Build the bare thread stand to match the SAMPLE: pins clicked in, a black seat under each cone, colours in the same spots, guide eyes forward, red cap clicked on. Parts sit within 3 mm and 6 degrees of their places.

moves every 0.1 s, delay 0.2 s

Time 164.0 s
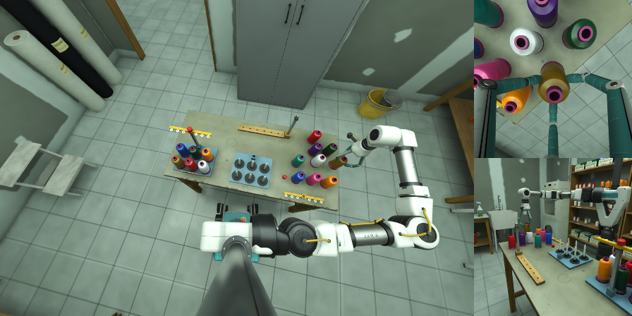C569 R646714333500600501600500505048t500472698i526516699m473516699e644652243

R440470485
R434482484
R432490484
R430495484
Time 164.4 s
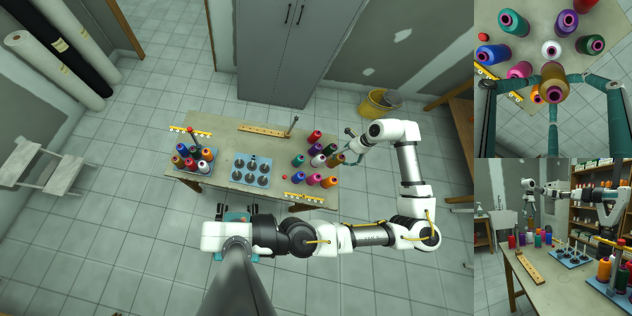C569 R630704329501600501600499505048t500472698i526516699m473516699e644651243

R430497485
R430498486
R430498487
R429498488m527485491
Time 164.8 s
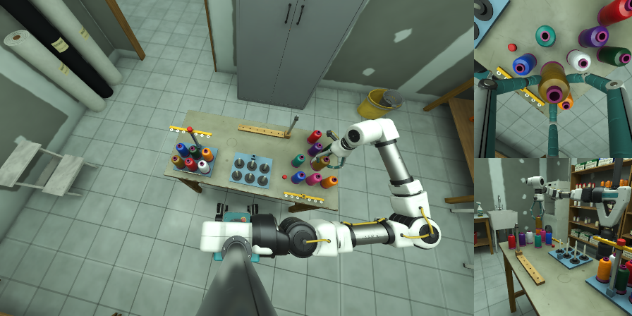C569 R607702325501600500600499505048t500472698i526516699m473516699e644650248

R429498489
R429498491
R429498492
R429498493
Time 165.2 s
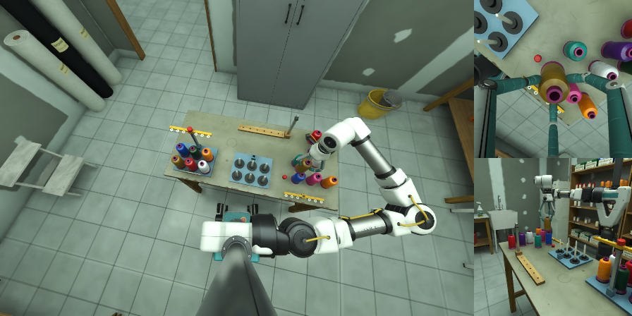C569 R583702321501600500600499505048t500472698i527516699m473516699e642648262

R429498493
R429498495
R429498496
R429498497
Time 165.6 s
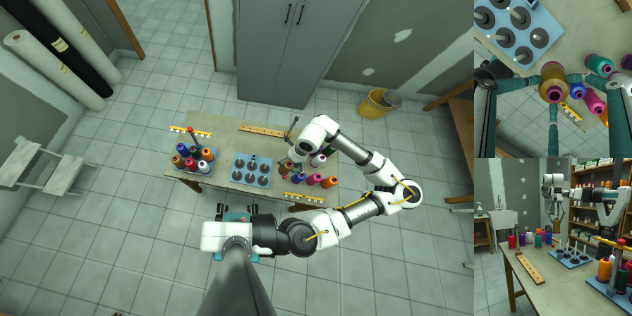C569 R559702319501600500600499505048t500472698i527516699m473516699e634645284

R429498498
R429499499
R429499500e446454543
R431500500
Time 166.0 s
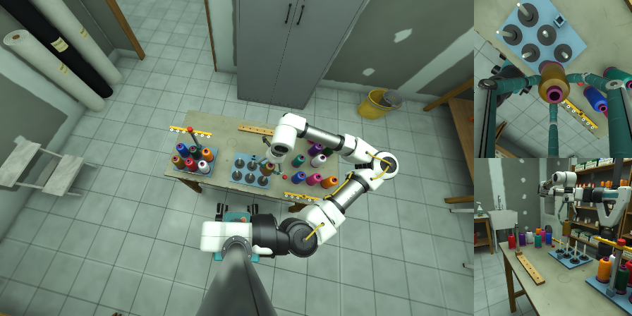C569 R533702319501600500600499506048t500472698i527516699m473516699e618642307

R435499501
R442502500t500518496i473485491
R451503501
R464504500
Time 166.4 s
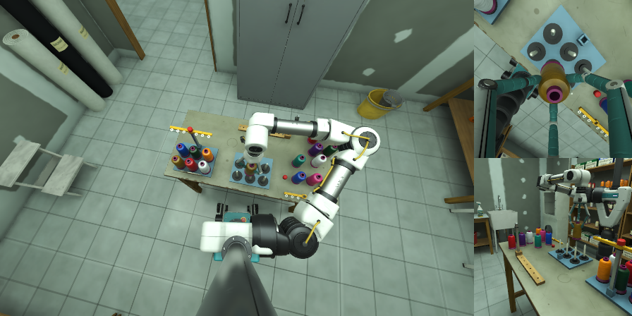C569 R513702319501600500600499505048t500472698i527516699m474516699e598629320

R476505499
R487504499
R494503499
hold
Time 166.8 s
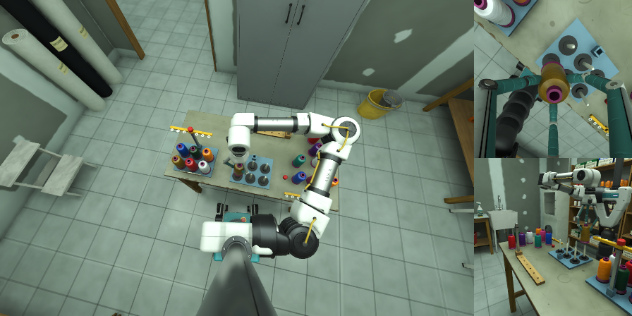C569 R502703320501600500600499505048t500472699i527516699m473516699e590629325

hold
hold
hold
R498505500500500499500
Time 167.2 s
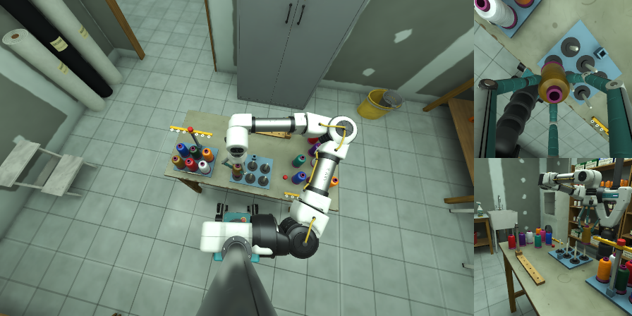C569 R501704320500600500600500505048t500472699i527516699m473516699e589630325

R497513501500500498500
R497525501500500497500e493511506
R497535501e493515507
R498543499
R499547498
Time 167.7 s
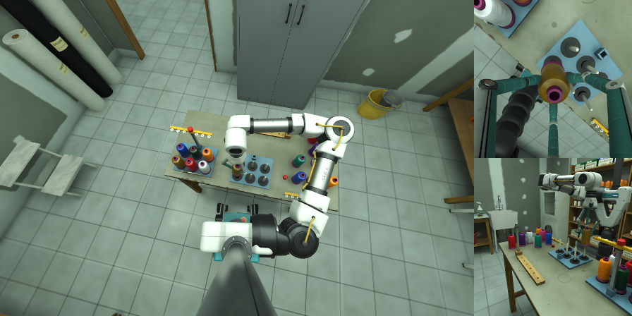C569 R501713321503600500600497505048t500472699i527516699m473516699e587634328

R499541499
R499534499t500513497i479489493m521488493
R499525498t500504499i493496498m507496498
R499517499t500499500i501500500m499500500
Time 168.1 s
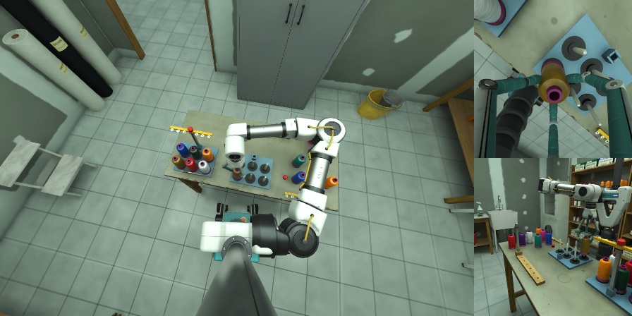C569 R501725320503600500600497506048t500472699i527516699m473516699e585641329

Rt500499500i501501500m499501500
Rt500499500i501501500m499501500
R499500499t500498500i502501500m499501500
Rt500493500i505502500m495502500
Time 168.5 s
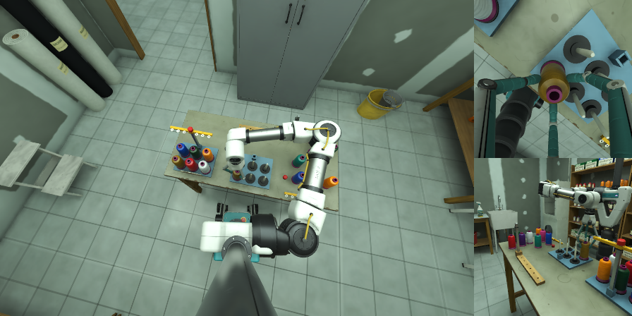C569 R501731320503600500600497505052t500470699i528517699m471517699e585644330

Ri505502500m495502500
Rt500495500i503501500m497501500
hold
R499495499
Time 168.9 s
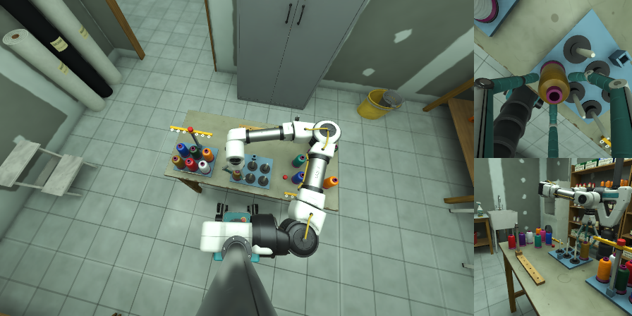C569 R501731320503600500600497505063t500464699i533519699m467519699e585644330

R499488499t500499500
R499478499t500499501
R499469499e503482496
R507467499e511480492
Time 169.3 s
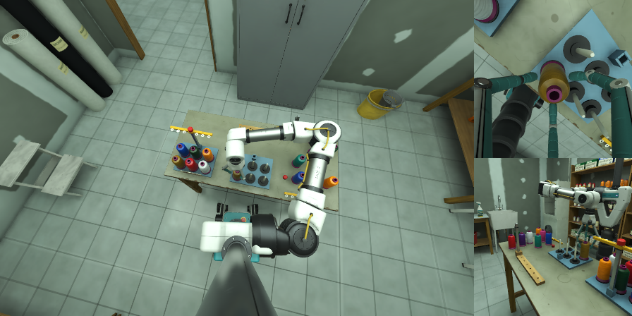C569 R501729320503600500600497505064t500462699i533519699m467519699e586642329

R519471498
R537479496t500499500i501501500m499500500
R553488495500500501500
R563493495
